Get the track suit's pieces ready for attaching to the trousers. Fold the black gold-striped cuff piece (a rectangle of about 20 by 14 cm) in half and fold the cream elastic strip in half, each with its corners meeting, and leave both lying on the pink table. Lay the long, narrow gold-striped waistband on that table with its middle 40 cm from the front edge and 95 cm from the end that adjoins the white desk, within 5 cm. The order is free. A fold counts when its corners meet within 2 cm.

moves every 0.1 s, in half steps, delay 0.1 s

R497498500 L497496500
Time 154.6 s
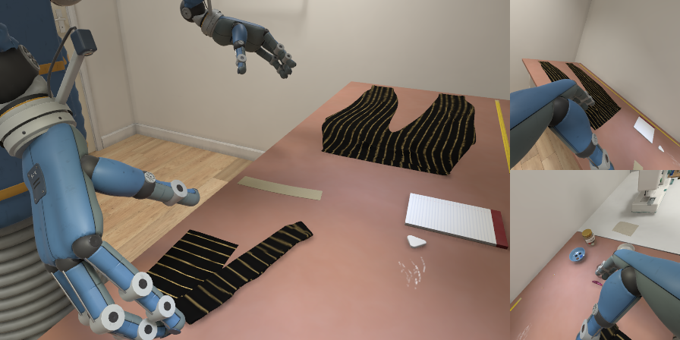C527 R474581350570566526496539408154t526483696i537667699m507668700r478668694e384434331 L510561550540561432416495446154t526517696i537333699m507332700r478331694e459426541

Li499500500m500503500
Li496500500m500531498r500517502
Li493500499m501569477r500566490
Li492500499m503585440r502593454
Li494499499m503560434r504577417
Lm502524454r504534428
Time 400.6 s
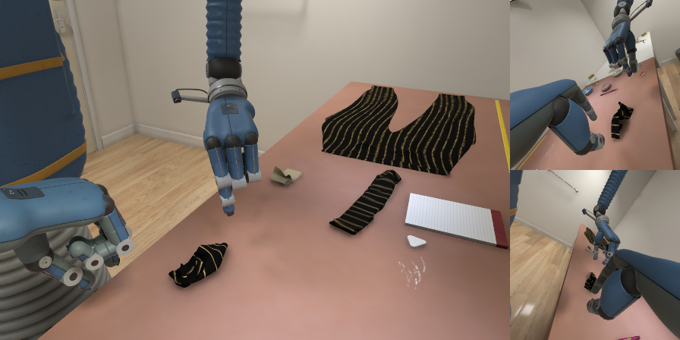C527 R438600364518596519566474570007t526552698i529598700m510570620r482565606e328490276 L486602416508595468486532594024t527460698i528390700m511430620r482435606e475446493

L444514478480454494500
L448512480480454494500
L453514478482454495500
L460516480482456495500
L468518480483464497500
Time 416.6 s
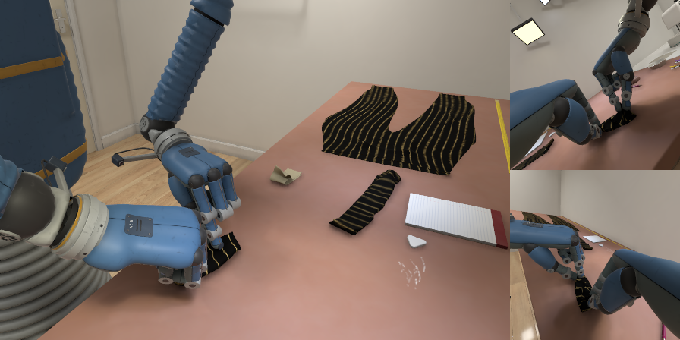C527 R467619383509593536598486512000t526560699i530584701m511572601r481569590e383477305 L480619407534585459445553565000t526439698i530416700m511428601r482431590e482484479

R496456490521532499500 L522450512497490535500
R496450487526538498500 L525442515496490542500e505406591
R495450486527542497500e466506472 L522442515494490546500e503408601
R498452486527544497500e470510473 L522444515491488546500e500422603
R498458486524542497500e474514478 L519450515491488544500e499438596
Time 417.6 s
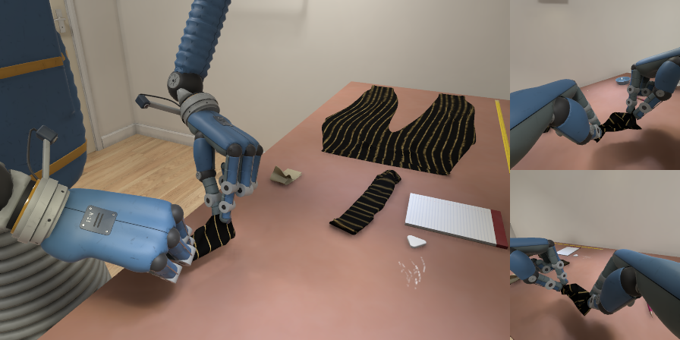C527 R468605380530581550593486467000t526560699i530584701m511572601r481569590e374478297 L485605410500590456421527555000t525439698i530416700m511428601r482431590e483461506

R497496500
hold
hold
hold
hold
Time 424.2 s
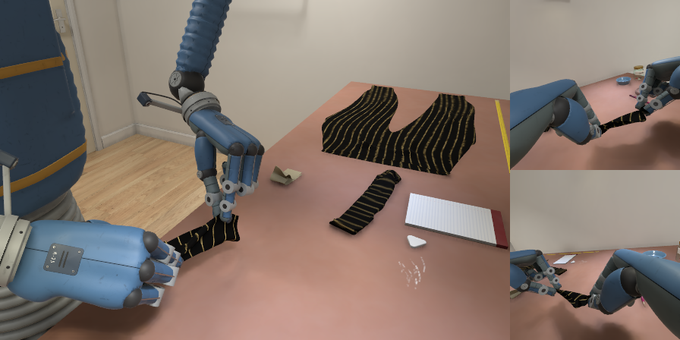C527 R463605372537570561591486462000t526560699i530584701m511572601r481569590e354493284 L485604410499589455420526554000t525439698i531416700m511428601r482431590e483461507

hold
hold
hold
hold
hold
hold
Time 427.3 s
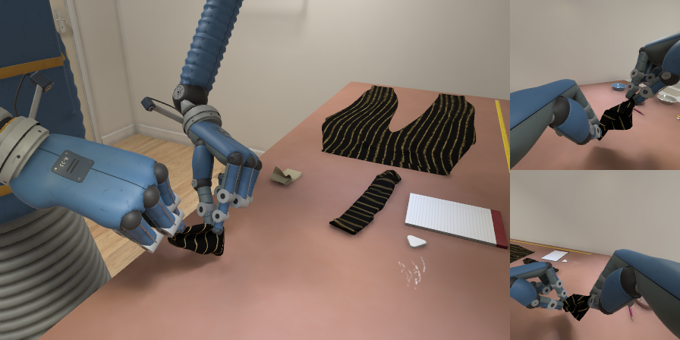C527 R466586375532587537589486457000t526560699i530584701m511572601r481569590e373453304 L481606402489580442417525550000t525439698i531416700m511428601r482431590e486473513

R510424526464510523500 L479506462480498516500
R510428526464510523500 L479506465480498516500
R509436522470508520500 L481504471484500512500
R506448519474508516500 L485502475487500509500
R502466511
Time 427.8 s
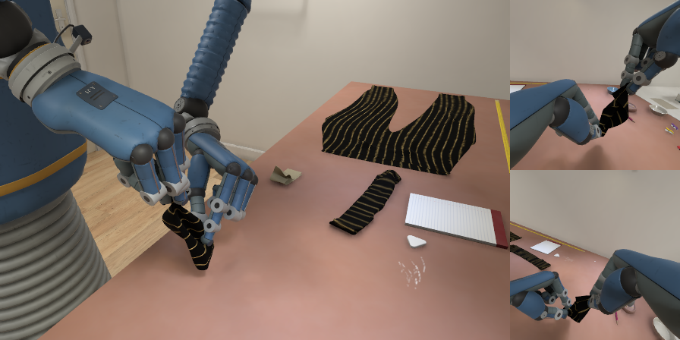C527 R468574378521596517588489454000t526560699i530584701m511572601r481569590e381422340 L477608395481571433414521547000t525439698i531417700m511428601r482431590e488484516

hold
R497490500 L496498496
hold
L496498498
hold
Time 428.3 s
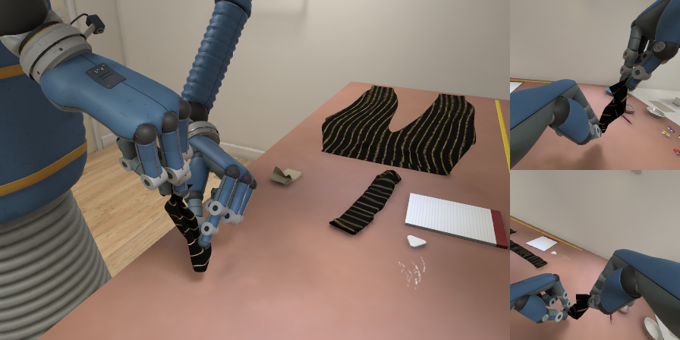C527 R468571378518598511587489453000t526560699i530584701m511572601r481569590e381415355 L476608394480569431414521546000t525439698i531417700m511428601r482431590e488487516

hold
hold
hold
R496496496499500501500 L496496496
hold
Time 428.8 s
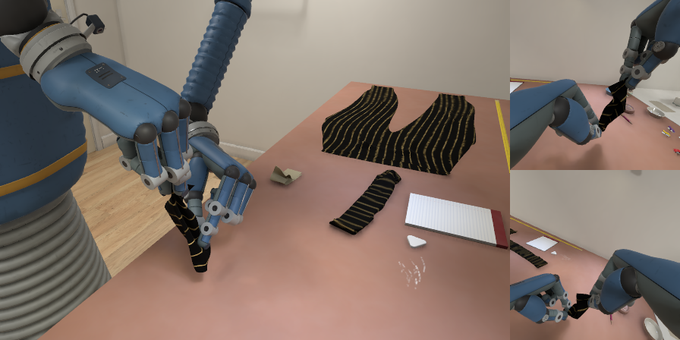C527 R468571379518598511588489453000t526560699i530584701m511572601r481569590e381415356 L476608394480569431414521546000t525439698i531417700m511428601r482431590e488487516

hold
L497498500500500500500
L497498500
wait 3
L499496501t503485496i503515495
Lt502493497i501506498m500501505r500502505
L500496503t502504499i499492500m500501509r500505510
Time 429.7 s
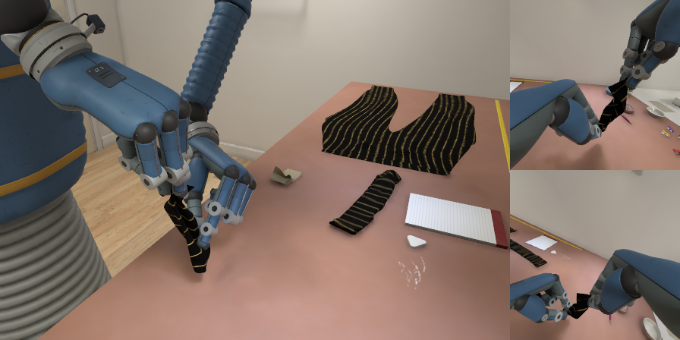C527 R468571378517598510588489453000t526560699i530584701m511572601r481569590e381414357 L476608393480569431414521546000t525439698i531417700m511428601r482431590e488487516

L501494504t501509499i498488499m500503513r500501511
L500494506t501510500i497482500m500502513r500501509
L501494507i498488500m500502506r500501507
L502496511499500501500t500502500i499495500m500499504
L506496516
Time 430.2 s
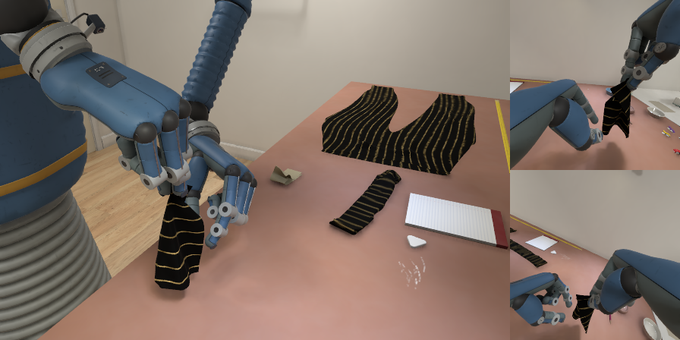C527 R468570378517598510588489453000t526560699i530584701m511572601r481569590e381414357 L476607394480569431414521546008t526449698i529401700m511431618r482435604e488487517

R497498500 L515496527497500506500i500501500
L518496537497502508500
L522496542497502508500
L520498542495502507500
L514498530
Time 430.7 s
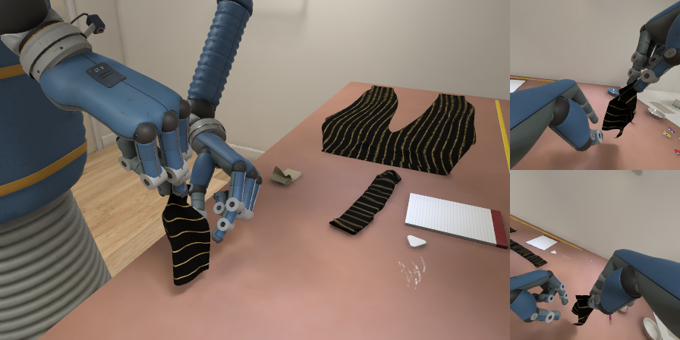C527 R468571378517598510588489453000t526560699i530584701m511572601r481569590e381414357 L479607399477567430413519546008t526449697i529401700m511430619r482436606e487487525

hold
hold
hold
hold
hold
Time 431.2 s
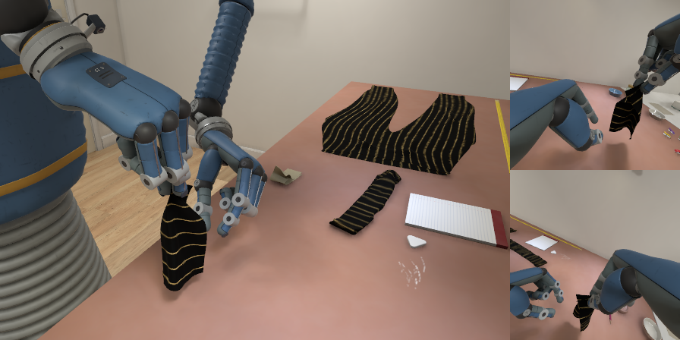C527 R468571378517598510588489453000t526560699i530584701m511572601r481569590e381414356 L481607403475566429413518546008t526449697i529401700m511430619r482436606e487488530

hold
hold
L497494500
hold
L499494499
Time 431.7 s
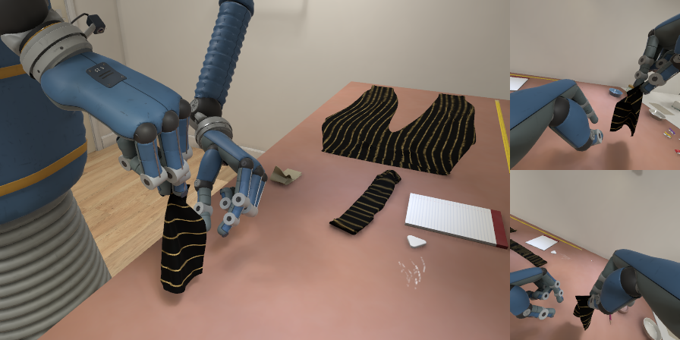C527 R468571378517598510588489453000t526560699i530584701m511572601r481569590e381414357 L481607403476566429413518546008t526449697i529401700m511430619r482436606e487488530

hold
hold
hold
hold
hold
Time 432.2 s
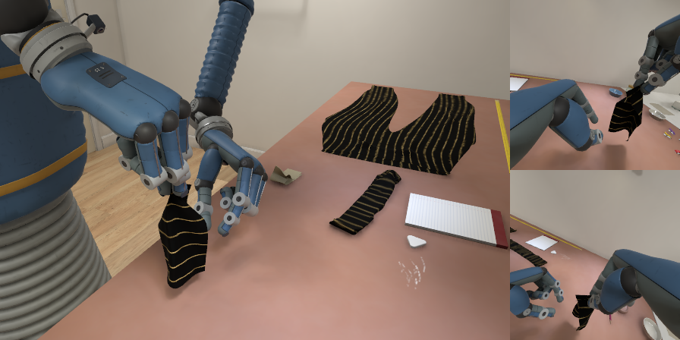C527 R468571378517598510588489453000t526560699i530584701m511572601r481569590e381414357 L481607403476566429413518546008t526449697i529401700m511430619r482436606e487487530

hold
hold
hold
hold
hold
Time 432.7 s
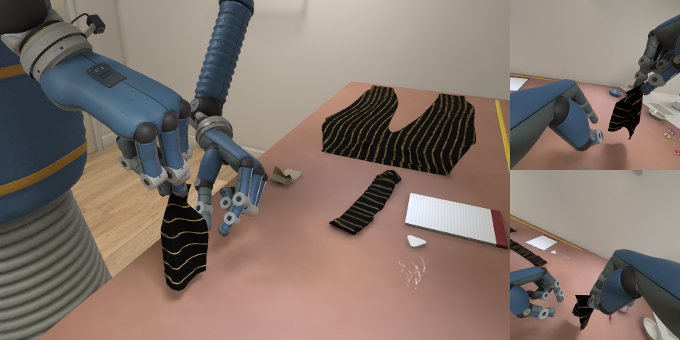C527 R468571378517598510588489453000t526560699i530584701m511572601r481569590e381414357 L481607403476566429413518546008t526449697i529401700m511430619r482436606e487487530

hold
hold
hold
hold
hold
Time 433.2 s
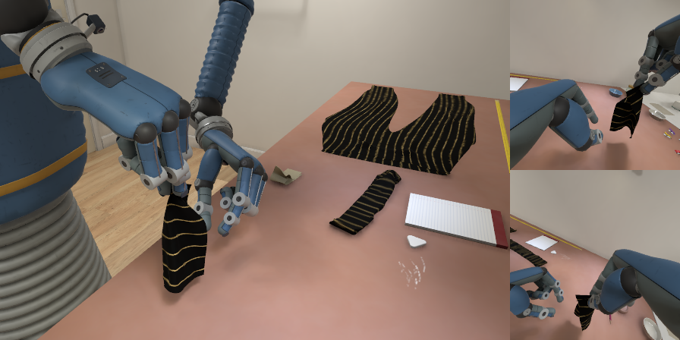C527 R468571378517598510588489453000t526560699i530584701m511572601r481569590e381414357 L481607403476566429413518546008t526449697i529401700m511430619r482436606e487487530

hold
hold
hold
hold
hold
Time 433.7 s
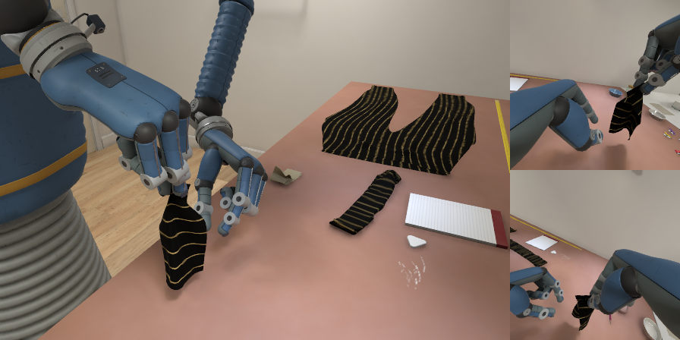C527 R468571378517598510588489453000t526560699i530584701m511572601r481569590e381414357 L481607403476566429413518546008t526449697i529401700m511430619r482436606e487487530

hold
hold
hold
hold
hold
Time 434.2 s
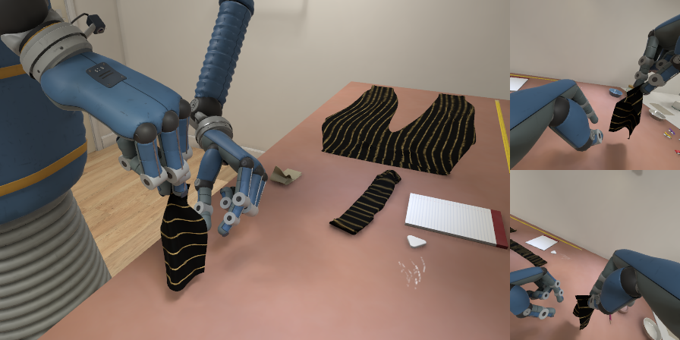C527 R468571378517598510588489453000t526560699i530584701m511572601r481569590e381414357 L481607403476566429413518546008t526449697i529401700m511430619r482436606e487487530

hold
hold
hold
L498502489500504506500
L498508477500508508500
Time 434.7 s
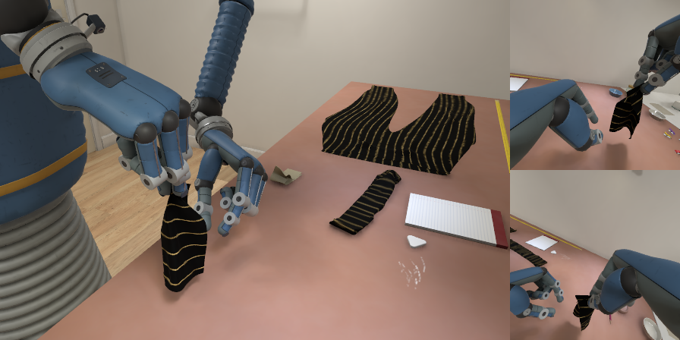C527 R468571378517598510588489453000t526560699i530584701m511572601r481569590e381414357 L481607403476566429413518546008t526449697i529401700m511430619r482436606e487487530

L500516462499514514500
L500522453501518516500
L499524449501520516500
L496522452501518516500
L493516457501512510500
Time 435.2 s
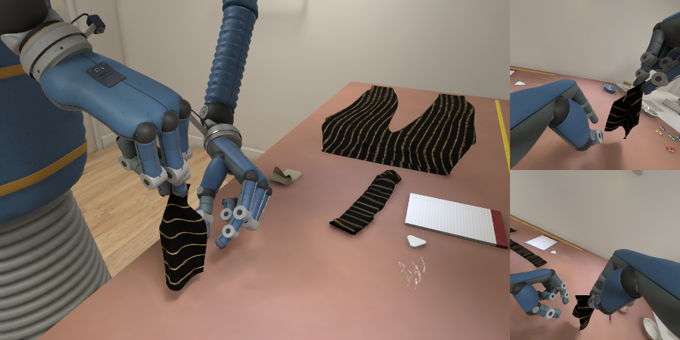C527 R468571378517598510588489453000t526560699i530584701m511572601r481569590e381414357 L481610397464563431416511554008t526449697i529401700m511430619r482436606e487491528

L490512466500506506500
L486506470
L481504471
L477504472
L476502471
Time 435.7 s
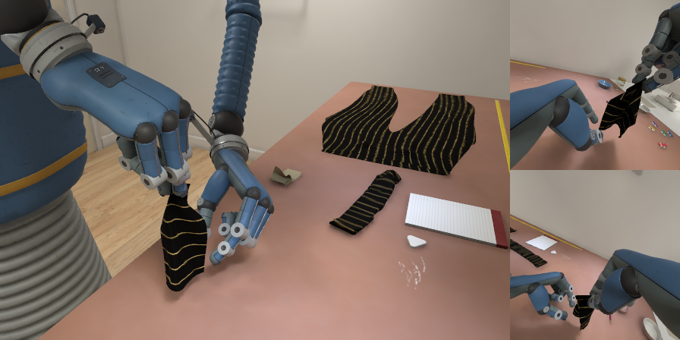C527 R468571378517598510588489453000t526560699i530584701m511572601r481569590e381414357 L479613390457561434419507559008t526449697i529401700m511430619r482436606e488495524

L477502472
L478502474
hold
L490498490
hold
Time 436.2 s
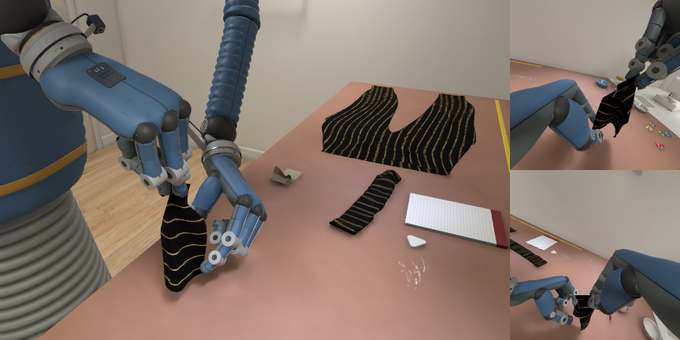C527 R468571378517598510588489453000t526560699i530584701m511572601r481569590e381414357 L475614385457561433419507559008t526449697i529401700m511430619r482436606e488496518

hold
L496496498
hold
hold
hold
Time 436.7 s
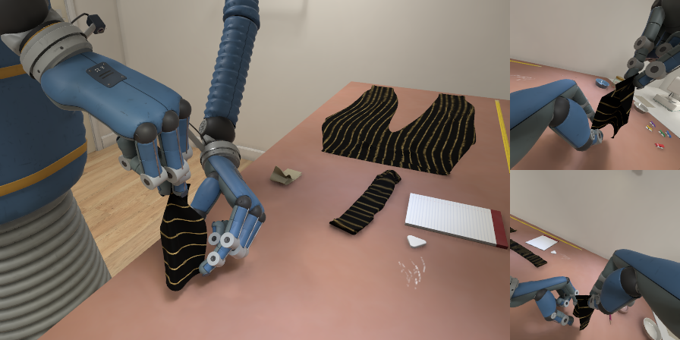C527 R468571378517598510588489453000t526560699i530584701m511572601r481569590e381414357 L475614384457561433419507558008t526449697i529401700m511430619r482436606e488496517

hold
Lt500497500i500504500
hold
Lt500497500i500504500
Lt500497500i501504500
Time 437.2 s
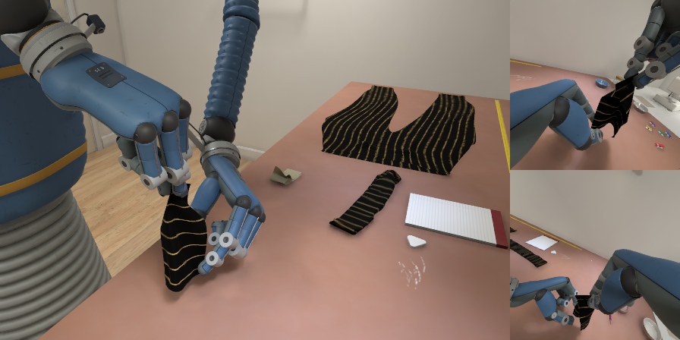C527 R468571378517598510588489453000t526560699i530584701m511572601r481569590e381414357 L475614384457561433419507558004t526447697i529404700m511430619r482436606e488496517

Li501504500
Lt500497500i501504500
Lt500497500i500504500
Lt500497500i500504500
Lt500497500i500504500
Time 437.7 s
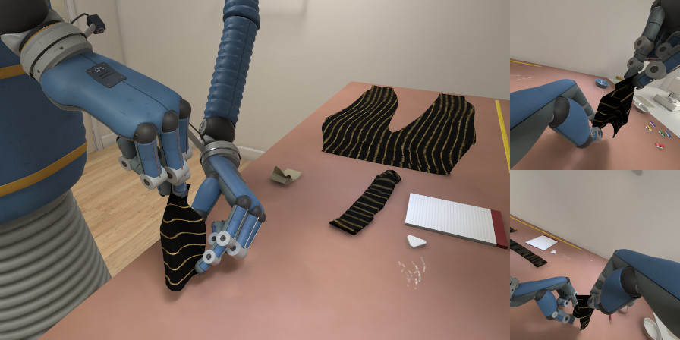C527 R468571378517598510588489453000t526560699i530584701m511572601r481569590e381414357 L475614384457561433419507558000t527443698i530410700m511430619r482436606e488496517

Lt500497500i501504500
Lt499497500i500504500
Lt499497500
Lt500496500i501505499
Lt500495500i501505499
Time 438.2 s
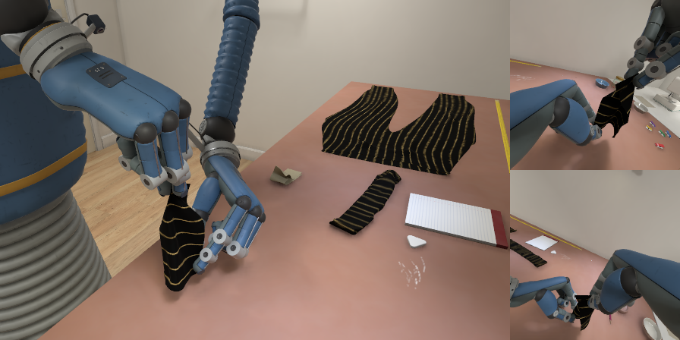C527 R468571378517598510588489453000t526560699i530584701m511572601r481569590e381414357 L475614384457561433419507558000t526440698i530414701m511430619r482436606e488496517

Lt500494500
Lt501494498i501507498m500500499r500500499
Lt501489496i502513496m500500495r500500496
Lt502484494i503518494m500501495r500500495
Lt501484495m500501495r500500495
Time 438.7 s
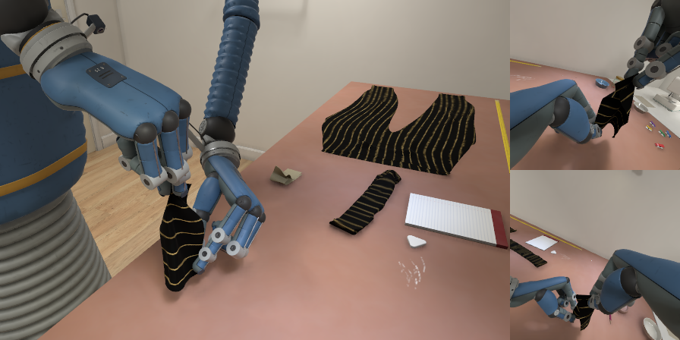C527 R468571378517598510588489453000t526560699i530584701m511572601r481569590e381414357 L475614384457561433419507558000t526439699i530414701m511430619r482436606e488496517

Lm500500495r500500495
Li502516495m500500495r500499495
Lm500500495r500499496
Lm500500495r500499496
Lt501482495m500500495r500499496
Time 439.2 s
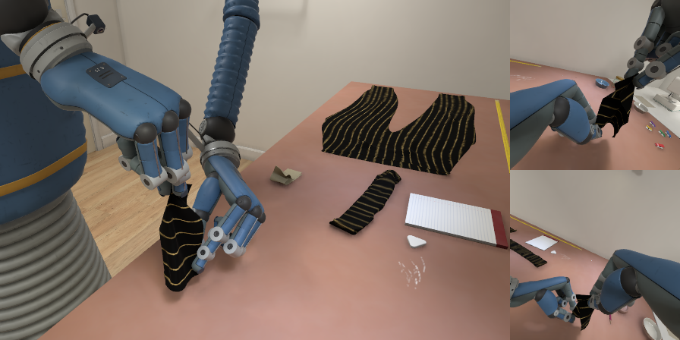C527 R468571378517598510588489453000t526560699i530584701m511572601r481569590e381414357 L475614384457561433419507558000t526440699i531417700m511431609r482435597e488496517

Lm500499496r500499496
Lm500499497r500499497
Li503515495m500498497r500498498
Lm500498498
Lr500498499
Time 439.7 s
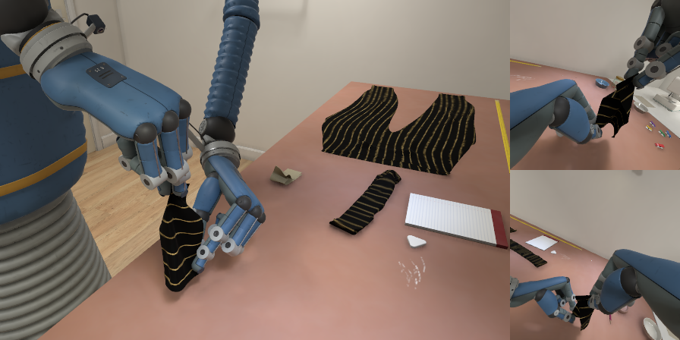C527 R468571378517598510588489453000t526560699i530584701m511572601r481569590e381414357 L475614384457561433419507558000t526440699i531417700m511430603r482433591e488496517

Lt501481494
hold
hold
hold
hold
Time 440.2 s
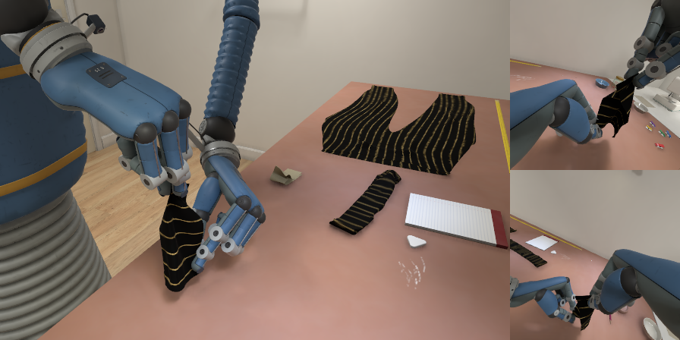C527 R468571378517598510588489453000t526560699i530584701m511572601r481569590e381414357 L475614384457561433419507558000t527440699i532417700m511428601r482431590e488496517

hold
hold
hold
hold
hold
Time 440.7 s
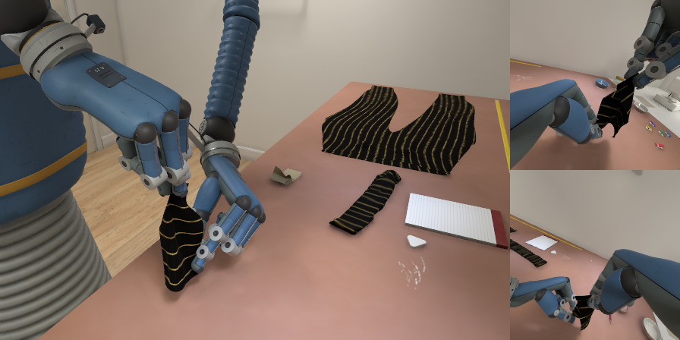C527 R468571378517598510588489453000t526560699i530584701m511572601r481569590e381414357 L475614384457561433419507558000t527440699i532417700m511428601r482431590e488496517

hold
hold
hold
hold
hold
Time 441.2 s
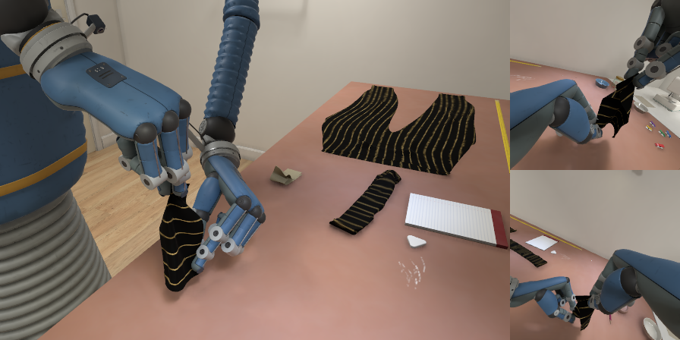C527 R468571378517598510588489453000t526560699i530584701m511572601r481569590e381414357 L475614384457561433419507558000t527440699i532417700m511428601r482431590e488496517

hold
R493500493506498497500 L500494503503500497500
R489506483513498493500 L503492506506500497500
R483516467522498488500e484560354 L507488510510500496500
R478530452530496483500e474586316 L511484515514500495500
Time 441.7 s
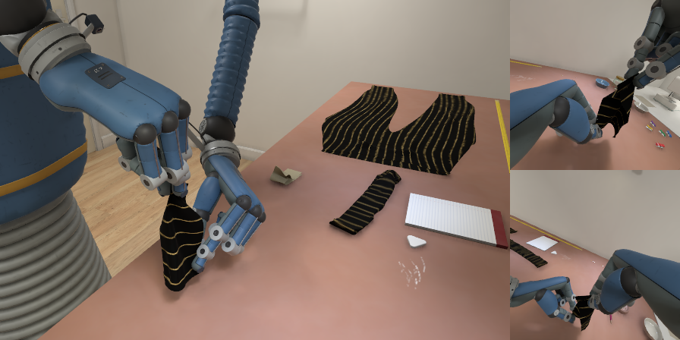C527 R468571378518598512588490453000t526560699i530584701m511572601r481569590e381415353 L475614385458562434419507558000t527440699i532417700m511428601r482431590e488495517

R474548448538496479500e469614299 L516482520519500491500
R472566449542496478500e467640299 L520480528523500490500
R473580459543496479500e461666302 L523480531525500488500
R477588467540496479500e453686314 L524482532527500488500
R481588474536498480500e451686338 L526486534529500487500
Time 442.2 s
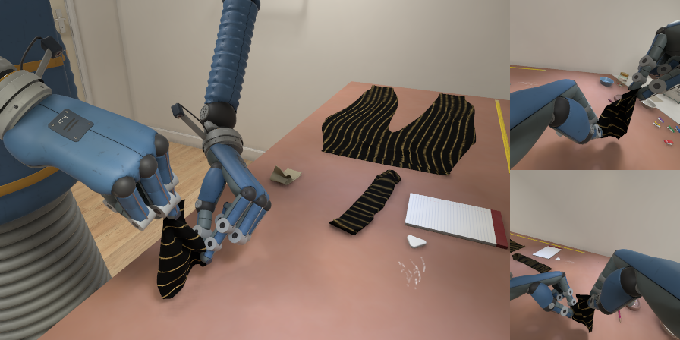C527 R465579371528590532588489454000t526560699i530584701m511572601r481569590e375433320 L479612389462571441419505558000t527440699i532417700m511428601r482431590e487482513

R482584478532498484500e451676371 L524490532529500487500
R485578484525500488500e460652404 L524494532529502487500
R489574488519500491500 L526496531529502487500
R493572493514500495500 L526500528530502488500
R496570496513500496500 L527502524532504490500
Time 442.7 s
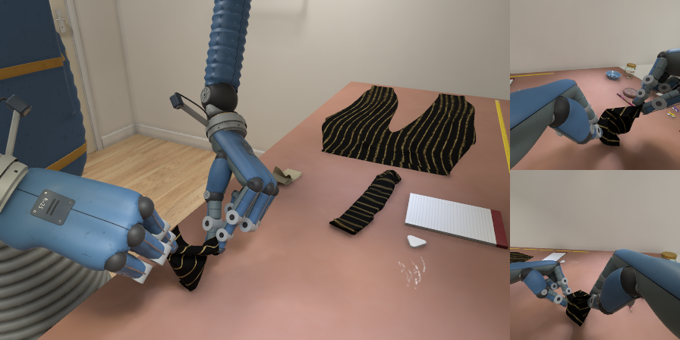C527 R463594368535580549588490454000t526560699i530584701m511572601r481569590e367462296 L484611396468582454419501559000t527440699i532417700m511428601r482431590e484465502

R497570497513500496500 L525504518531506493500
R497570497513500496500 L525506515530506494500
R497570497512502495500 L519506512526506495500
R497568497510500496500 L517504509521504497500
R496562498510500496500 L511504509517504498500
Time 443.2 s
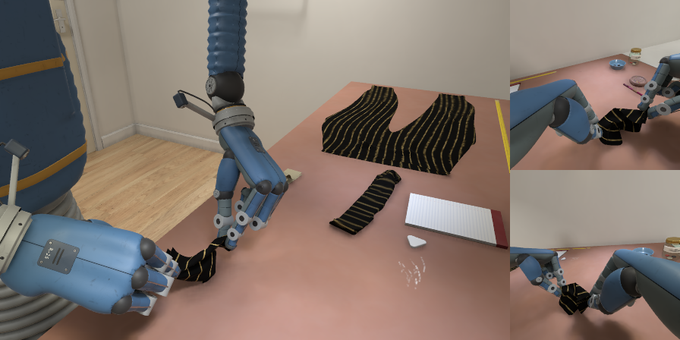C527 R463606368536575556588492454000t526560699i530584701m511572601r481569590e365481290 L489613400470590469420495560000t527440699i532417700m511428601r482431590e478454489

R499554499509500497500 L508502506513502496500
R497538500506502497500 L505498506509502497500
hold
R499506501501502499500 L500498503
R499500501
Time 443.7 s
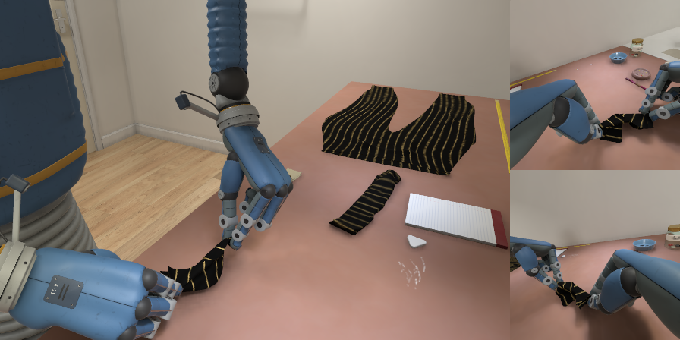C527 R463617368537571560588493454000t526560699i530584701m511572601r481569590e362493288 L491614401471593478422490561000t527440699i532417700m511428601r482431590e474451482

hold
hold
hold
hold
R500496503 L498496504
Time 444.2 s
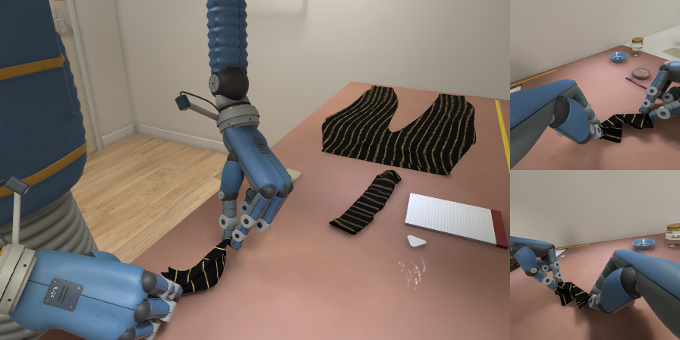C527 R463618368538570560588493453000t526560699i530584701m511572601r481569590e362494288 L491614402471593479422490561000t527440699i532417700m511428601r482431590e474451481

R501496504
L498498504
hold
hold
hold
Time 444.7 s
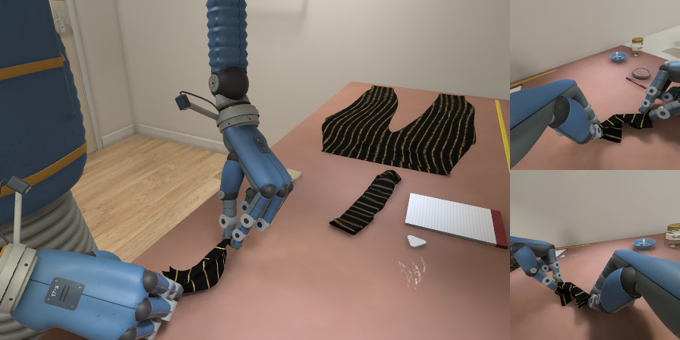C527 R463617368538570560588493453000t526560699i530584701m511572601r481569590e363494288 L491614402471593479422490561000t527440699i532417700m511428601r482431590e474451482

hold
hold
hold
hold
hold
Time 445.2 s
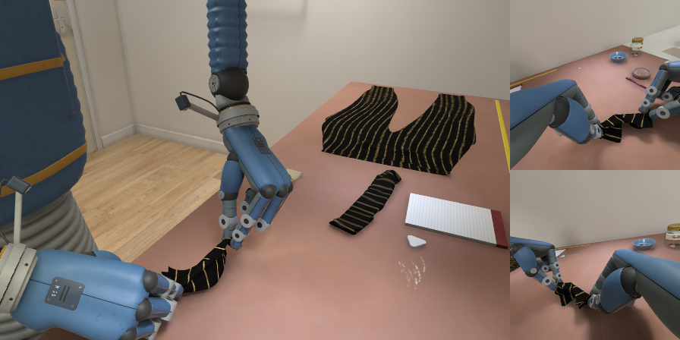C527 R463617368538570560588493453000t526560699i530584701m511572601r481569590e363494288 L491614402471593479422490561000t527440699i532417700m511428601r482431590e474451482

hold
hold
hold
hold
hold
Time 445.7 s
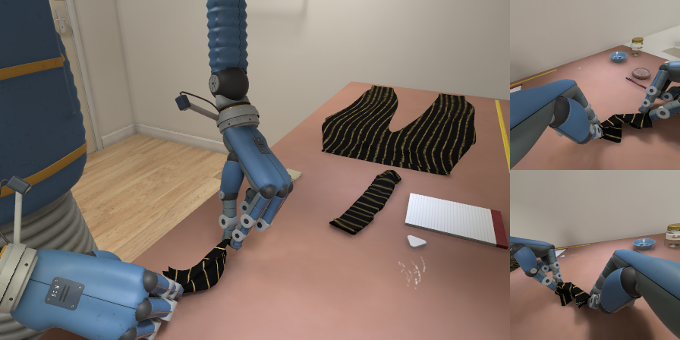C527 R463617368538570560588493453000t526560699i530584701m511572601r481569590e363494288 L491614402471593479422490561000t527440699i532417700m511428601r482431590e474451482

hold
hold
hold
hold
hold
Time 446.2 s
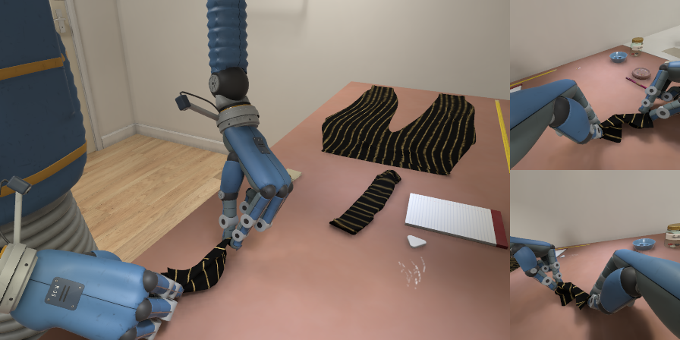C527 R463617368538570560588493453000t526560699i530584701m511572601r481569590e363494288 L491614402471593479422490561000t527440699i532417700m511428601r482431590e474451482

hold
hold
hold
hold
hold
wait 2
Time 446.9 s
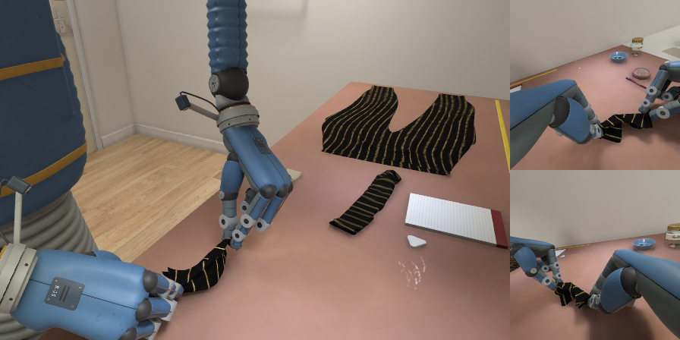C527 R463617368538570560588493453000t526560699i530584701m511572601r481569590e363494288 L491614402471593479422490561000t527440699i532417700m511428601r482431590e474451482

hold
hold
hold
hold
hold
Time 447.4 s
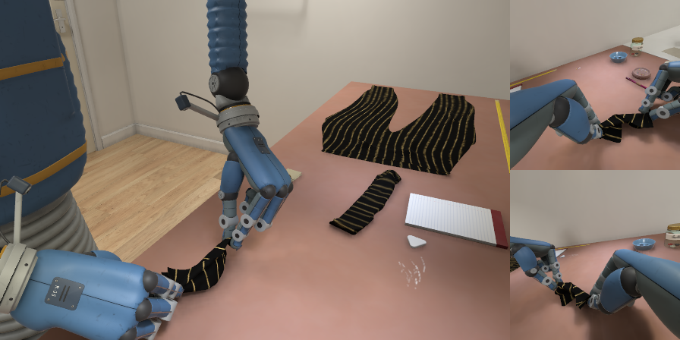C527 R463617368538570560588493453000t526560699i530584701m511572601r481569590e363494288 L491614402471593479422490561000t527440699i532417700m511428601r482431590e474451482

R497496500
R496496498t501516495i502487496m500500503r501499502
R494494497t501503498i499506501m500499509r501498508
R494494497t500492499i498514500m500496514r501496515
R496492496t501489499i498518500m500498513
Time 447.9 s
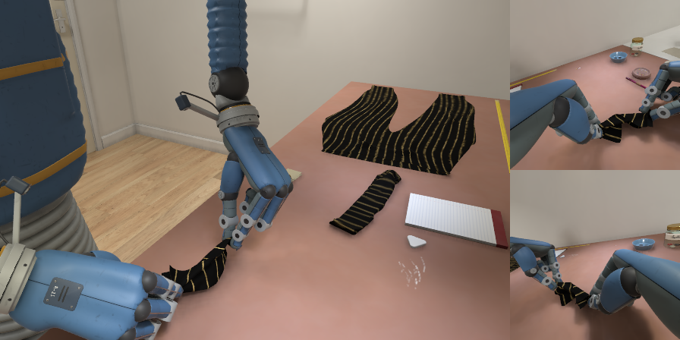C527 R463617368538570560588493453000t526560699i530585701m511571605r482567593e362494288 L491614402471593479422490561000t527440699i532417700m511428601r482431590e474451482

R496492496m500500509r500499508 L499494501
R496492496t500495500i499505499m500501503 L496480501502500496500
R493488495499500499500i500499499m500501502 L492460497503498492500
R488474492499500496500 L488436492508498485500
R479458486496500493500 L483414488511498479500
